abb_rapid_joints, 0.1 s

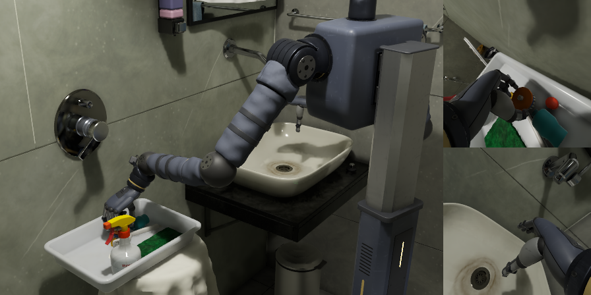R joints -3 25 -14 117 16 -44 9, 519 -182 944, 41 12 -90, 86 27 43, 96, tips 15 -12 123, 21 106 124, 4 106 125, -13 107 122, -28 104 102. L joints 4 38 -6 74 2 -72 87, 435 570 778, 0 0 -100, -14 -99 0, 37, tips 16 -10 124, 15 -79 125, 6 -43 71, -10 -40 64, -22 -39 57. Torso joints 811. Base. Camera -911 1148 1622, 75 -54 -38, -58 -81 0
T_ROB_R: MoveAbsJ [-3.4,25.2,-13.6,117.0,16.5,-43.8,8.5], vmax, fine, tool0;
T_ROB_R: g_MoveTo 96.0;
T_ROB_R: Set_thumb [15.0,-12.1,123.1];
T_ROB_R: Set_index [21.1,105.7,124.2];
T_ROB_R: Set_middle [4.0,106.3,125.3];
T_ROB_R: Set_ring [-12.5,106.7,121.6];
T_ROB_R: Set_little [-28.1,104.4,102.2];
T_ROB_L: MoveAbsJ [3.9,38.4,-5.9,74.1,1.8,-72.1,86.8], vmax, fine, tool0;
T_ROB_L: g_MoveTo 36.6;
T_ROB_L: Set_thumb [15.6,-9.9,124.4];
T_ROB_L: Set_index [15.3,-79.4,125.4];
T_ROB_L: Set_middle [6.1,-43.5,71.2];
T_ROB_L: Set_ring [-9.6,-40.4,63.8];
T_ROB_L: Set_little [-21.6,-39.1,57.3];
Set_torso [810.8];
Set_base [0.0,0.0,0.0];

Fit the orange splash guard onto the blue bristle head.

T_ROB_R: MoveAbsJ [-3.4,25.2,-13.6,117.0,16.4,-43.9,8.5], vmax, fine, tool0;
T_ROB_R: Set_thumb [14.9,-12.0,123.1];
T_ROB_L: MoveAbsJ [4.2,38.1,-6.1,73.2,1.5,-71.4,86.9], vmax, fine, tool0;
T_ROB_L: g_MoveTo 33.9;
T_ROB_L: Set_thumb [15.3,-11.7,124.3];
T_ROB_L: Set_index [15.3,-77.9,125.3];
T_ROB_L: Set_middle [6.1,-43.5,71.1];
T_ROB_L: Set_ring [-9.7,-40.8,63.1];
T_ROB_L: Set_little [-21.0,-39.1,57.7];
